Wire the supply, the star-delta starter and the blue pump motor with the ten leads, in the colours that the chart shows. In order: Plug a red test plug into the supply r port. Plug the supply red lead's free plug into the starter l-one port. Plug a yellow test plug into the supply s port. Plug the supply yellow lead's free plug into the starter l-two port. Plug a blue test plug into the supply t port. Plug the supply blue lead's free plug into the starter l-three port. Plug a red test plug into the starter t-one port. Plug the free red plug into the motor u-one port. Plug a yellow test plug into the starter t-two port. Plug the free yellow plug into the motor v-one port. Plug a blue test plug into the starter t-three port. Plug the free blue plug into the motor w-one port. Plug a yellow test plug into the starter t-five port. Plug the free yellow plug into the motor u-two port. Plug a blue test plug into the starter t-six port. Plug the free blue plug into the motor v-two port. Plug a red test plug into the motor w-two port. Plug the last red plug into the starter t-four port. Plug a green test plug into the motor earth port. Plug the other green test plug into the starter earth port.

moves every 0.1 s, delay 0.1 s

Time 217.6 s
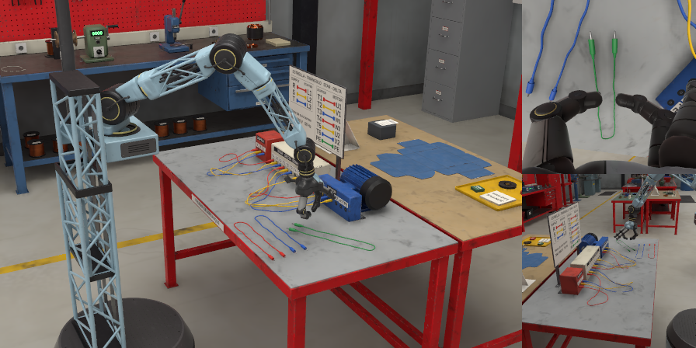C522 R550777841512599510562485577020t500477658i530625657m500521660r470624657e473616834

R482505453497536507500
R485507458498532506500
R489508469499524505500
R493506480500515503500
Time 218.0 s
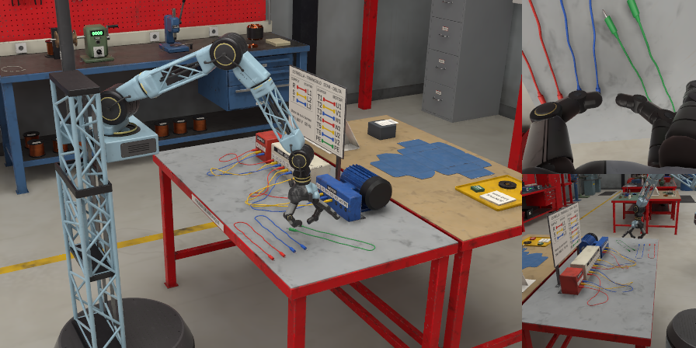C522 R542779820506600502594494533020t500477658i530625657m500521660r470624657e474616837

R496503491500507501500
R498501497
hold
hold
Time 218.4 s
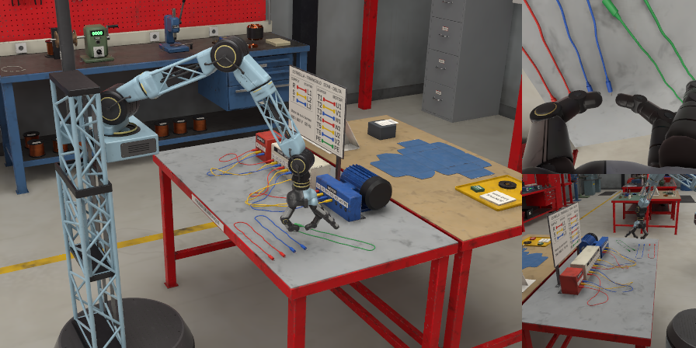C522 R540780815503600502598496519020t500477658i530625657m500521660r470624657e474617836

R500506501500501501500
R499513502500502501500
R499524503500504500500
R499532504500505499500
